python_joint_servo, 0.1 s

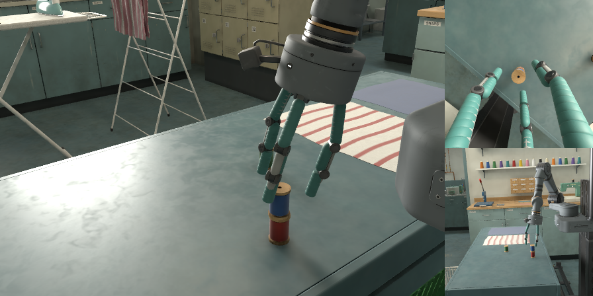R joints 63 -114 29 136 49 0 99, 341 126 98, 16 20 -97, 98 -11 14, 75. Torso joints 750. Camera -44 506 395, 74 -53 -41, -60 -80 -3
arm.servo_j([1.093, -1.995, 0.506, 2.379, 0.847, 0.001, 1.721])
arm.gripper.move(0.075)
torso.move(0.750)

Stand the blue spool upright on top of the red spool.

arm.servo_j([1.080, -1.989, 0.500, 2.387, 0.851, -0.001, 1.725])
arm.gripper.move(0.080)
